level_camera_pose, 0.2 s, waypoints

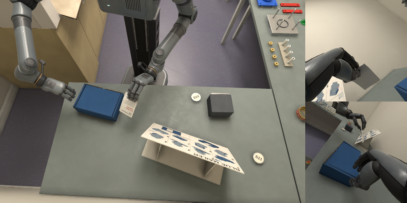R -457 886 453, 18 98 -1, 91 -17 -37, 30, tips 17 24 123, 26 69 124, 6 70 125, -15 71 121. L -112 816 399, -44 51 -74, 26 86 45, 0, tips 17 -41 123, 24 -55 124, 6 -55 125, -13 -53 120. Base. Camera 1020, -1 91 41, 100 1 0
R386721363518598499591483463030t500500500i500500500m500500500r500500500 L472704350456551426526586545000t500500500i500500500m500500500r500500500 B500500500

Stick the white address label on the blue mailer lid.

Ri500501500r499500500 L444705351460550423522587544001t501495498i500504499m500501499r500500501
